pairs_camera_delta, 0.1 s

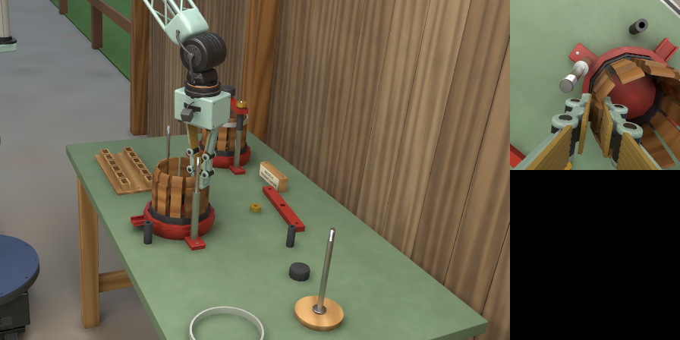R -143 21 1568, -6 90 44, -83 -29 47, 13. Base. Camera 832, 9 -91 -40

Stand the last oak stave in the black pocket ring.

position x=+0 y=+4 z=+3 rotation rx=-1.0 ry=-0.3 rz=+0.3 grip=-13 | base forward=+0 left=+0 turn_left=+0.0
